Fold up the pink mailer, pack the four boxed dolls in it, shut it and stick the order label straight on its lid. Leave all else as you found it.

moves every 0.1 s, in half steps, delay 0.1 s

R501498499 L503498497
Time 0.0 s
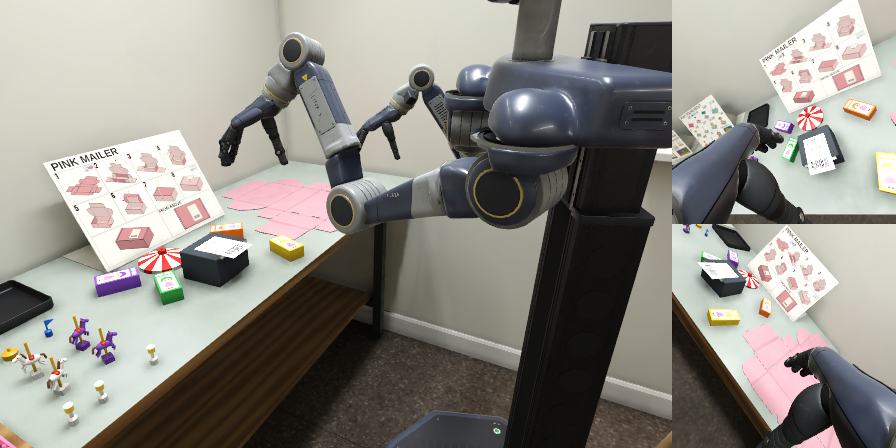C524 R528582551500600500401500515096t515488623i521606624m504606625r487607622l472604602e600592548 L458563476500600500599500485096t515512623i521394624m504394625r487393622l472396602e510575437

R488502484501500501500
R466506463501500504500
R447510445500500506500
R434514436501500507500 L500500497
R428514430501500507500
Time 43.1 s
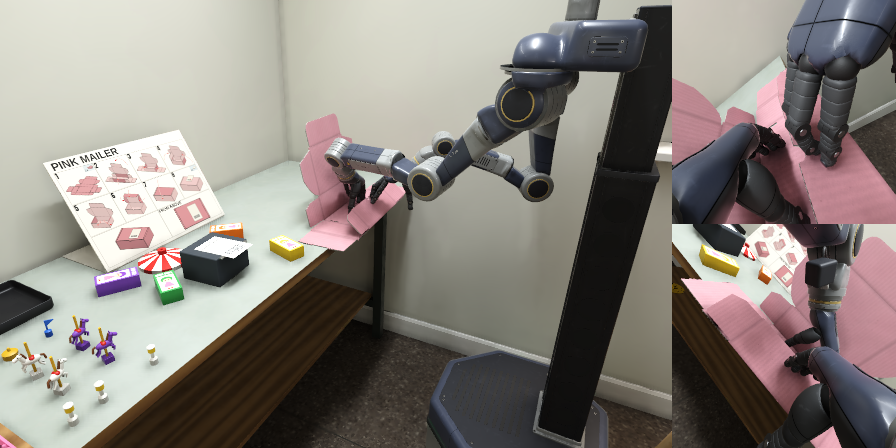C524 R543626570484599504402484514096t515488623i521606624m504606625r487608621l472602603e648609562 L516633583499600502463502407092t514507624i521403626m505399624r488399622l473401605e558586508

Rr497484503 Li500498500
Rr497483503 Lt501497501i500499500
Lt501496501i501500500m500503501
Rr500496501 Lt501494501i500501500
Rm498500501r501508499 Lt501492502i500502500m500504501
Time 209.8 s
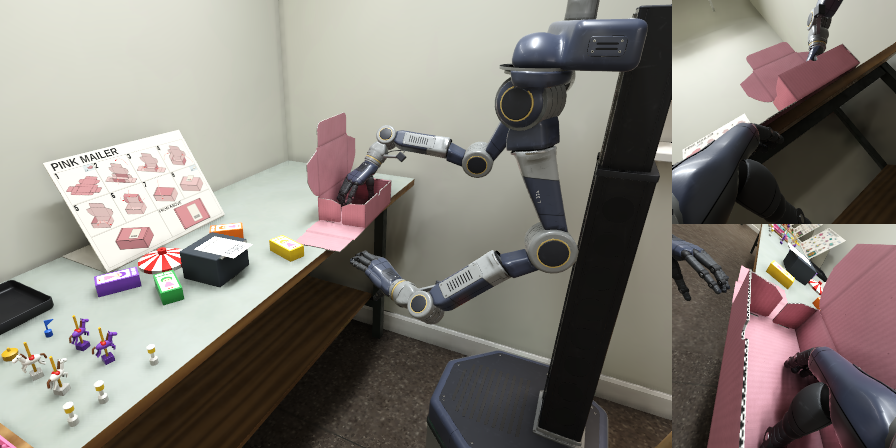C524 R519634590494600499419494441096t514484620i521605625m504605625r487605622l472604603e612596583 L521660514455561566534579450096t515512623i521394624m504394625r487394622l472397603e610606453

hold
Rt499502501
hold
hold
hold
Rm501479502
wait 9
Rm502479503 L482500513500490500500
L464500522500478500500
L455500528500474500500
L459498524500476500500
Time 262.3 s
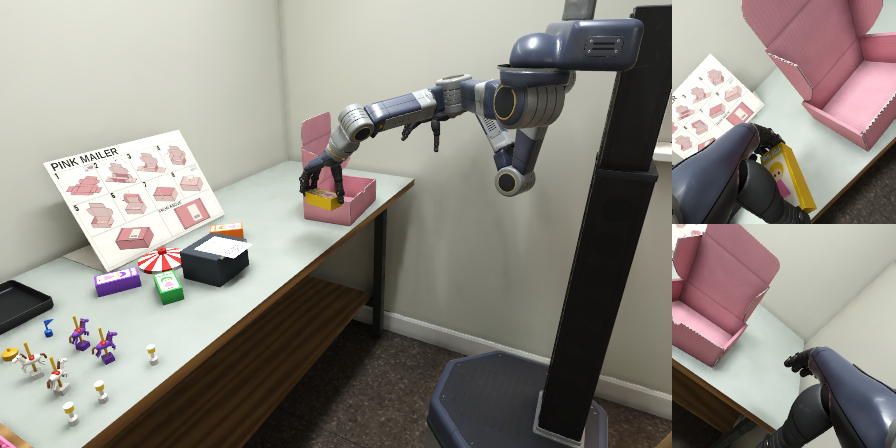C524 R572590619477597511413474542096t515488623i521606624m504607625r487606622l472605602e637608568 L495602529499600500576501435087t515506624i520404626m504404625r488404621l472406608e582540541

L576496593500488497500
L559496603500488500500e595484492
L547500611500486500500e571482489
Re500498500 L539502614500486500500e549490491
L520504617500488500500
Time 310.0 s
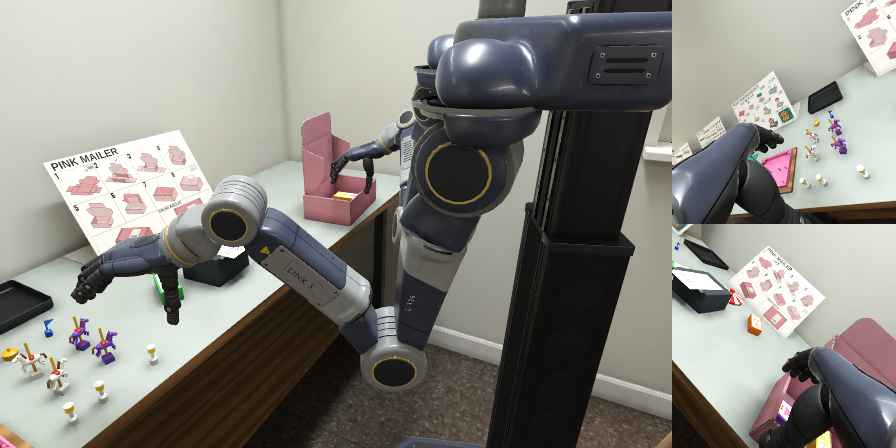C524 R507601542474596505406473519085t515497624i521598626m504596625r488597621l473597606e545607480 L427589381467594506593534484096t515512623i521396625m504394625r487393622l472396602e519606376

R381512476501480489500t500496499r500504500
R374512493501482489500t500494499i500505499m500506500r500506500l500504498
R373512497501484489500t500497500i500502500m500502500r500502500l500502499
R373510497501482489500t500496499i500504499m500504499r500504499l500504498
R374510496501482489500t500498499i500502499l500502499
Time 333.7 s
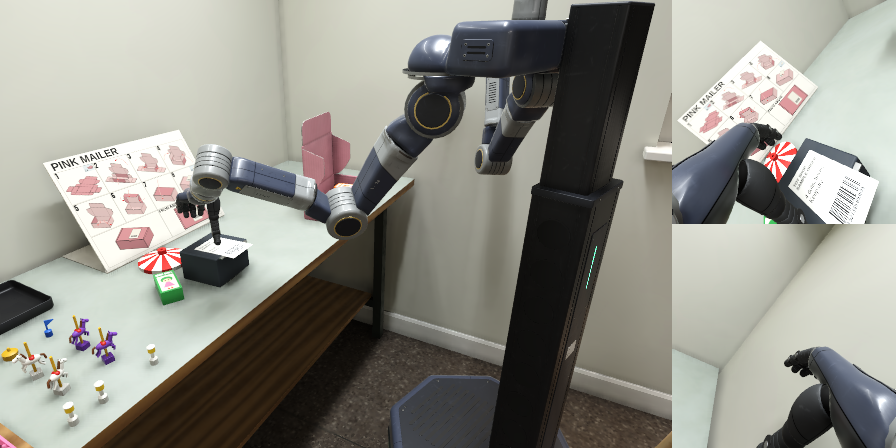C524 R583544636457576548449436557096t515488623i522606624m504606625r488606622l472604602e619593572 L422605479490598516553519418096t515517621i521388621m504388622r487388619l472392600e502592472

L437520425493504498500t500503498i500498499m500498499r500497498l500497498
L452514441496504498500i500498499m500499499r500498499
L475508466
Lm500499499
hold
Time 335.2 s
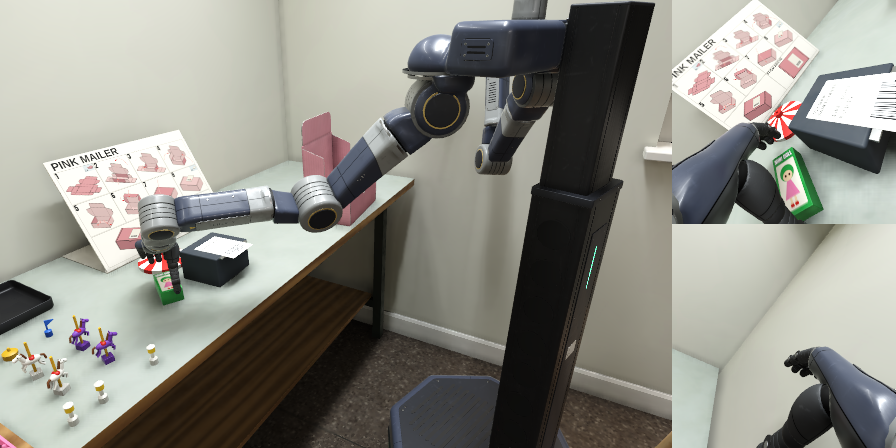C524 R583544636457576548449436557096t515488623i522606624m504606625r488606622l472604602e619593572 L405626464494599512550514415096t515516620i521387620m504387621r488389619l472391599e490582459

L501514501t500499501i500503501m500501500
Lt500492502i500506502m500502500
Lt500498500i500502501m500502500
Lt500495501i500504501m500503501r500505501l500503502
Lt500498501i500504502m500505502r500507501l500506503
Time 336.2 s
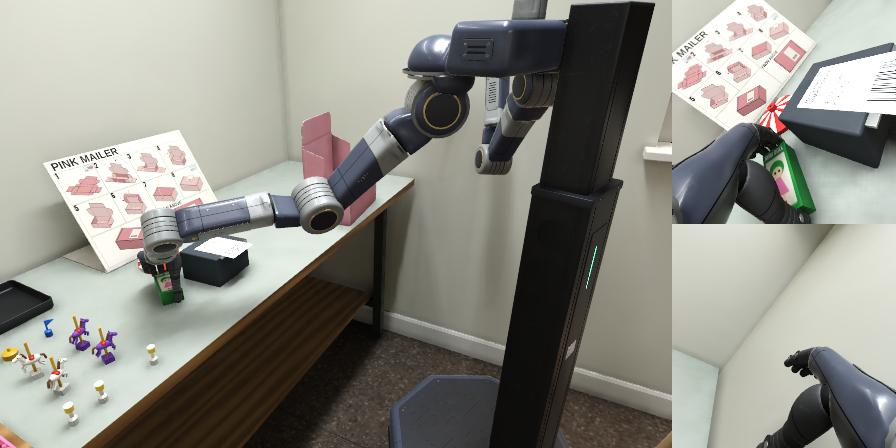C524 R583544636457576548449436557096t515488623i522606624m504606625r488606622l472604602e619593572 L405631464493599512550514415090t515507623i521402625m504402625r488402622l473402606e490583459

Lt500482503i500507502
Lt500476503i500511501m500504500r500502500
Lt500480502m500507500r500503500
L501488501t500482502i499511502
L501468501r500504501
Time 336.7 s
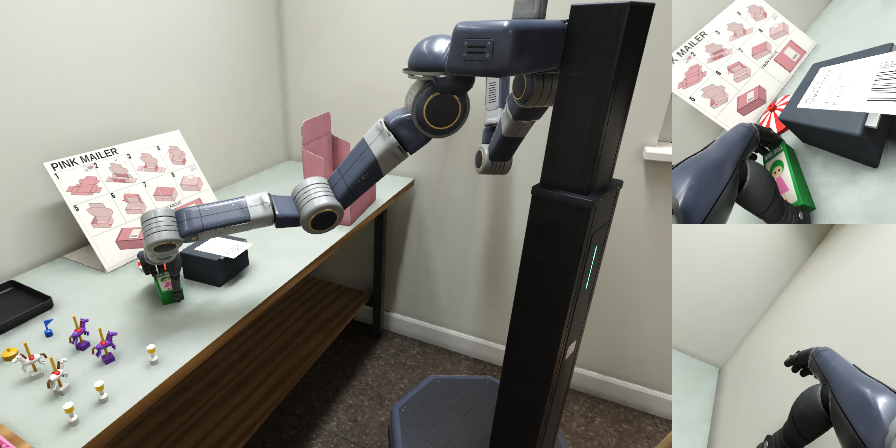C524 R583544636457576548449436557096t515488623i522606624m504606625r488606622l472604602e619593572 L405631464493599512550514415087t516505624i521402625m504402625r488402621l473406607e490583459

L501450499
L501438499
L503448500
L503474500
L501494499
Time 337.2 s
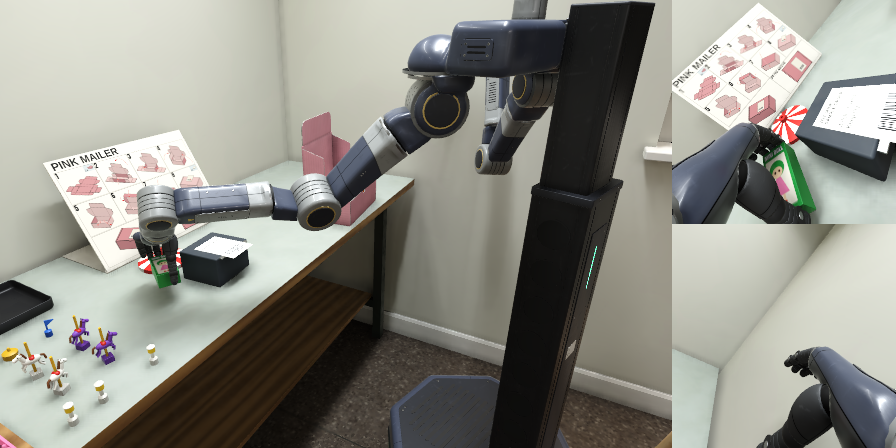C524 R583544636457576548449436557096t515488623i522606624m504606625r488606622l472604602e619593572 L405619464493599512550514415088t516505624i521402626m504403625r487403622l473406607e489582460

hold
hold
hold
L501468499
L506436503
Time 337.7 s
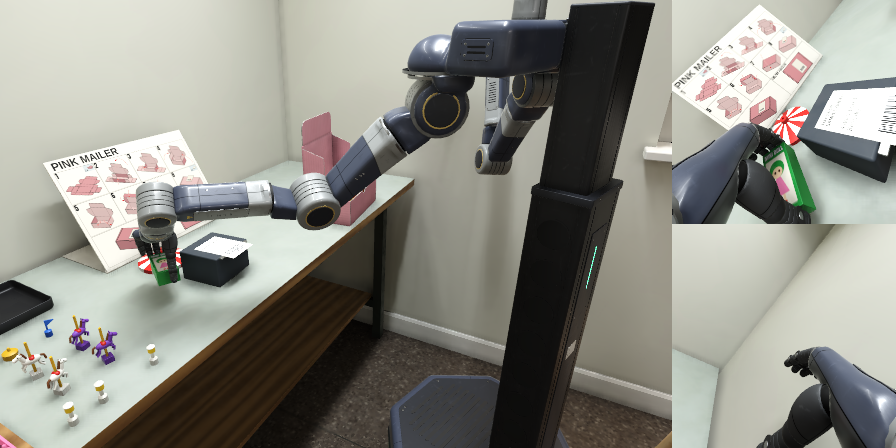C524 R583544636457576548449436557096t515488623i522606624m504606625r488606622l472604602e619593572 L405618464494599512550514415088t516505624i521402626m504403625r487403622l473406607e489581460

L527422521501498501500t499482502i500510501m500506501r500502500e504504531
L552422542506494503500e525522548
L575432561507492505500e547540555
L592444574508490506500e563550557
L597454579510490505500
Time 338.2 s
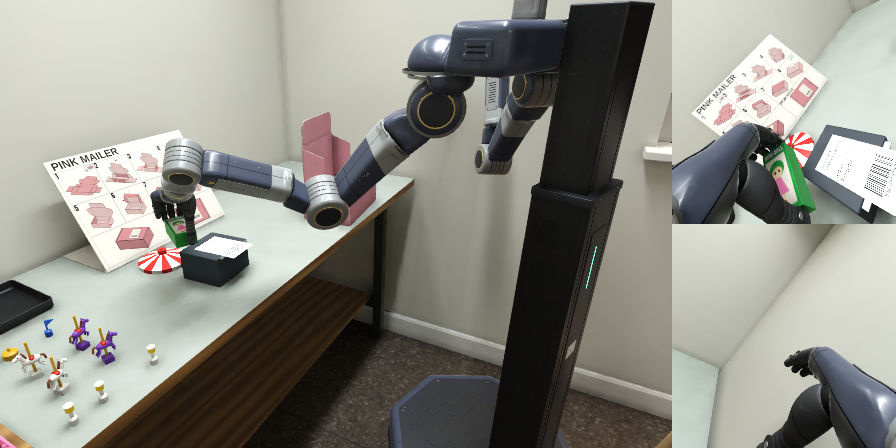C524 R583544636457577548449436557096t515488623i522606624m504606625r488606622l472604602e619593572 L417598475489598515554519418087t515505624i521403626m504403626r487402622l473406607e494585469

L598454581510490505500
L598454581508490503500
L597452579510490505500
L597452579510490505500
L598454581511490503500
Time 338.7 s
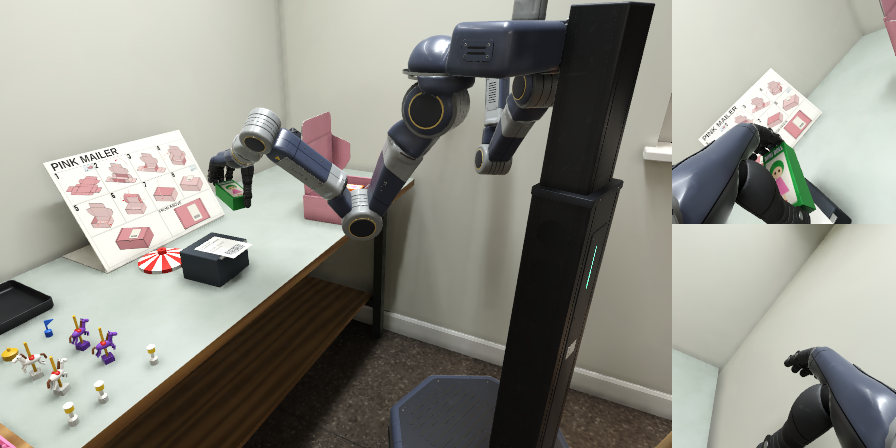C524 R583544636457577548449436557096t515488623i522606624m504606625r488606622l472604602e619593572 L443585497481596522561529426087t515505624i521403626m504403626r487402622l473406607e514597479

L597454579511490503500
L596454578510490505500e559514511
L596454578508490506500e555508512
L597456579507490505500
L597466582507490502500t498482502r500503500
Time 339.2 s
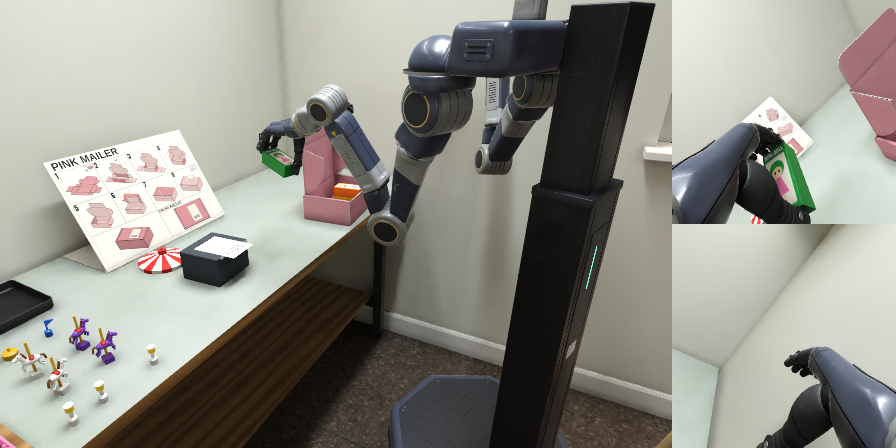C524 R583544636457577548449436557096t515488623i522606624m504606625r488606622l472604602e619593572 L472572521473592527567538436087t515505624i521403626m504403626r487402622l473406607e534603482

L597476585506490500500
L595488586504490499500
L597494588504490499500
L597498588503490497500
L594500588503490497500
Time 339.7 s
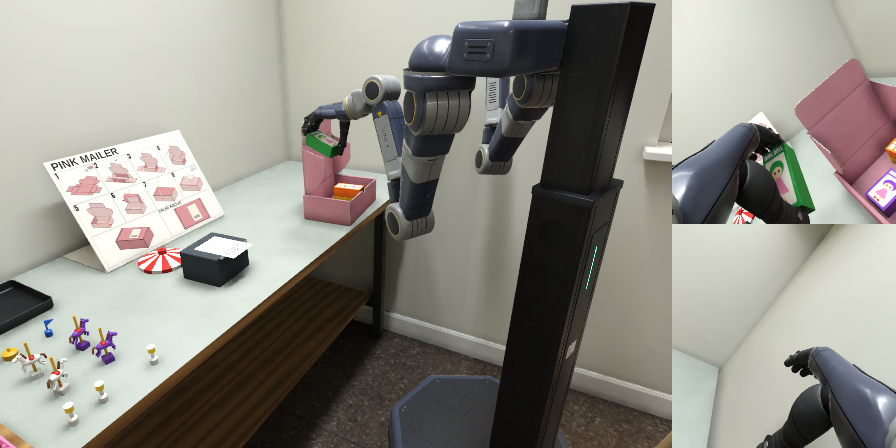C524 R583544636457577548449436557096t515488623i522606624m504606625r488606622l472604602e619593572 L496568543471591529572540444087t514505624i521403626m504403626r487402621l473406607e543603485

L589500592503488497500
L574500595503488497500t500483502r500504501
L514504593502488496500
L455518584499488493500
L439560558494486487500
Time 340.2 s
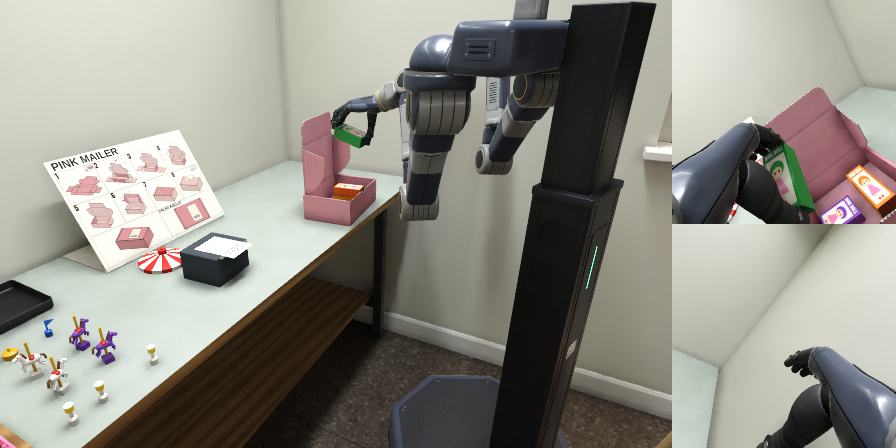C524 R583544637457576548449436557096t515488623i522606624m504606625r488606622l472604602e619593572 L511569569471592526579539453087t515506624i521403626m504403626r487403622l473406607e549597496

L455600531487488482500
L477616510484490482500
L490614501484490482500
L494598497485490484500
L497576497488494487500
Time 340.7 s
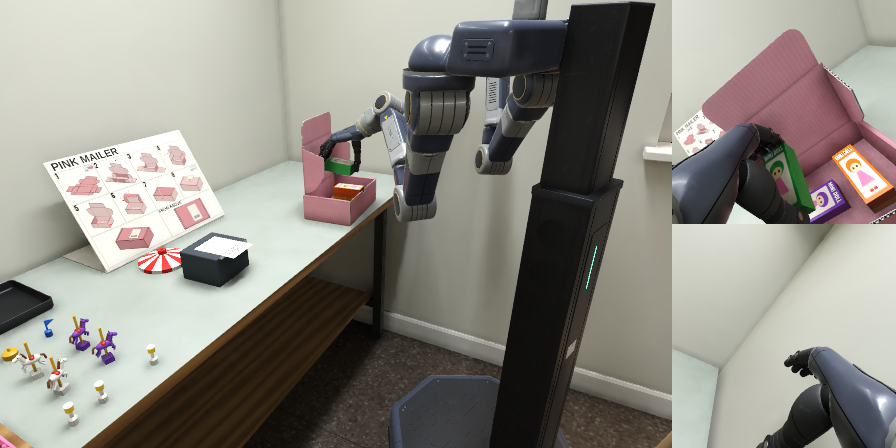C524 R583544636457576548449436557096t515488623i522606624m504606625r488606622l472604602e619593572 L504599576484598509589518459087t515506624i521403626m504403626r487403622l473406607e547597496

L497542497
L499512496
L500500497500500500500
L500498497
L500500497
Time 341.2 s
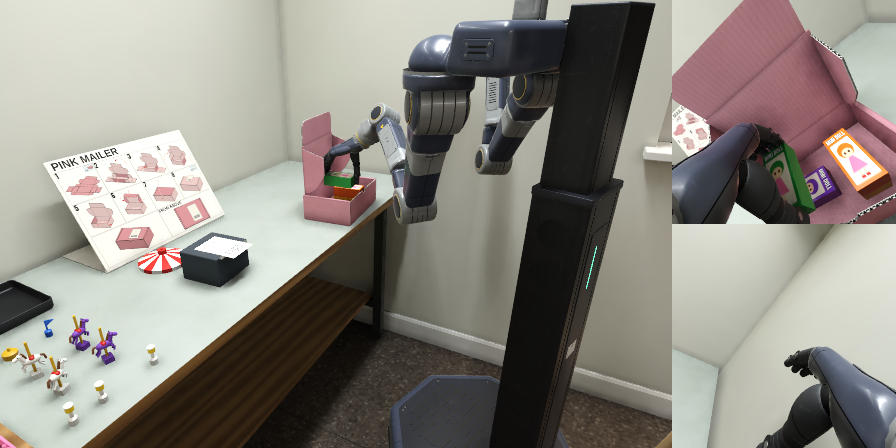C524 R583544636457576548449436557096t515488623i522606624m504606625r488606622l472604602e619593572 L504605576487599506590514459087t515506624i521403626m504403626r487403622l473406607e547598495

L496520498
L493544501500498500500
L490558501
L490560501
L493550501
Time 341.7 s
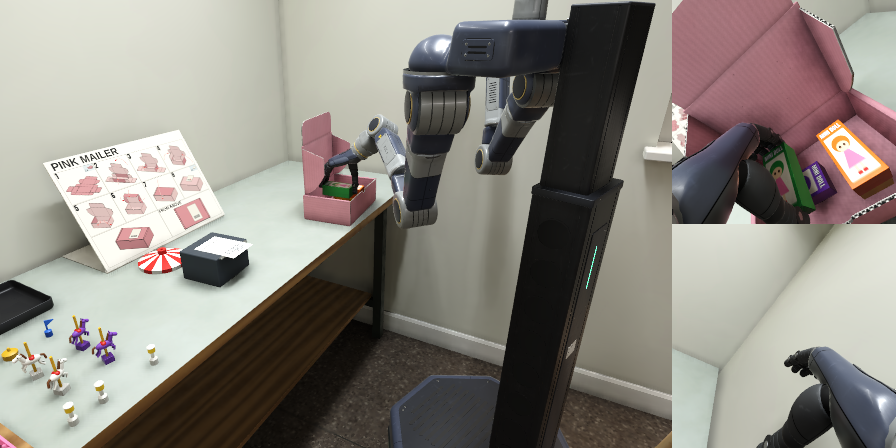C524 R583544636457576548449436557096t515488623i522606624m504606625r488606622l472604602e619593572 L502615577487599505591514460087t515506624i521403626m504403626r487403622l473406607e547599492

L496536498t501487502i500507501m500504500r500502500
L499518499t500496501i500502501m500501500r500501500
Lt500501500i500499500m500499500r500499500l500499500
Lt499502500i500498500m500498500r500498500l500498499
Lt499502500i500497500m500497500r500496500l500497499
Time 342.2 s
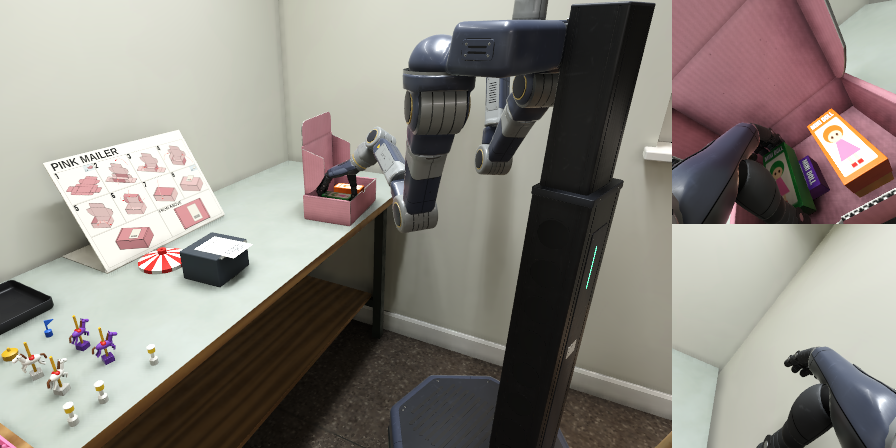C524 R583544636457576548449436557096t515488623i522606624m504606625r488606622l472604602e619593572 L501622577487599505591514460091t515508624i521401626m504402626r487402622l473406607e546601490

Lt500502500m500496500r500495500l500495498
Lt500504499i500495499m500494500r500494500l500492496
Lt501503499i500496499m500495500r500495500l499492496
hold
Lt500499500
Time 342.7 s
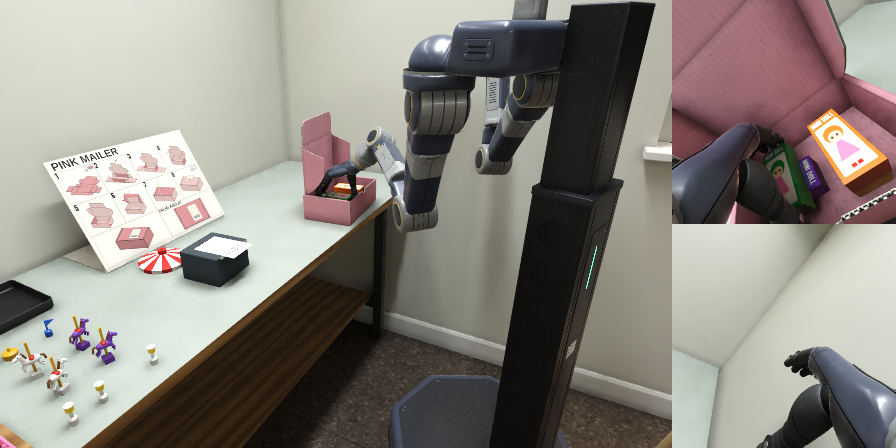C524 R583544636457576548449436557096t515488623i522606624m504606625r488606622l472604602e619593572 L501622577487599505591514460096t515513623i521394624m504395626r487393622l472396603e546601490

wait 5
L499498496
hold
hold
hold
L502470496
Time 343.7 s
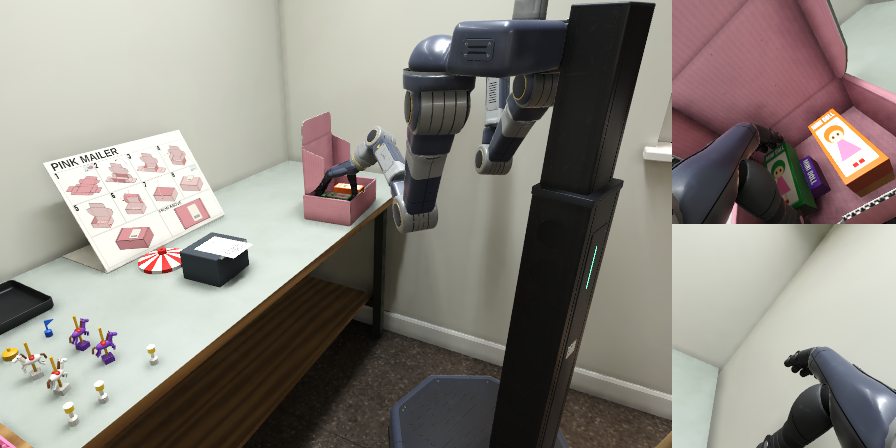C524 R583544636457576548449436557096t515488623i522606624m504606625r488606622l472604602e619593572 L501622577487599505591514460096t515512623i521394624m504395626r487393622l472395602e546601490

L503436494e507488523
L506406495
R497500494 L507390496
R481514479497500497500 L509376495
R459530461495500494500 L507372493
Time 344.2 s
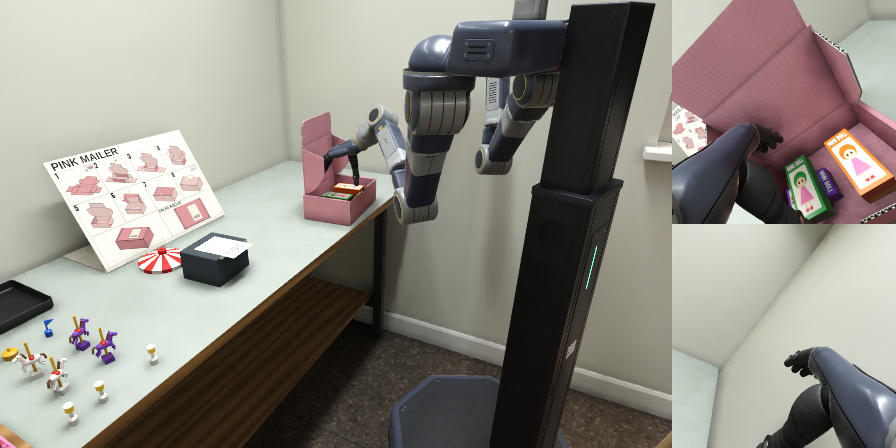C524 R583544636457576548449436557096t515488623i522606624m504606625r488606622l472604602e619593572 L502603576487599506591514460096t515512623i521394624m504395626r487393622l472395602e547597497

R442544445493500493500 L507370493
R429552434490500492500 L515376487500502500500
R421558428489500491500 L546410464503506503500
R417562424489500488500 L566452439504512504500e537508490
R419562423489500488500 L528494418504518507500e529540457
